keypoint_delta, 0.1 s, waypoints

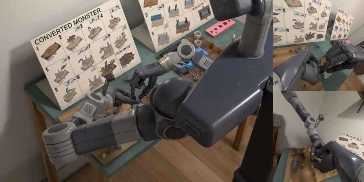R 19 1214 1111, -39 84 -39, -89 -45 -9, 7, tips 15 31 125, 15 63 126, 6 43 74, -10 40 66, -21 39 60. L -1 1240 1113, 83 52 20, 40 -30 -87, 19, tips 15 -22 124, 15 -70 126, 7 -44 70, -10 -40 62, -22 -39 56. Base. Camera 1345, 1 73 68, 100 -1 0

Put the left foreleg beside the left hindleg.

R499502498504502501496498500t500500500i500500500m500501500r500500499l500500500 L501498500493506512504498488t499496499i500505499m500500500r500500500l501500499 B500500500
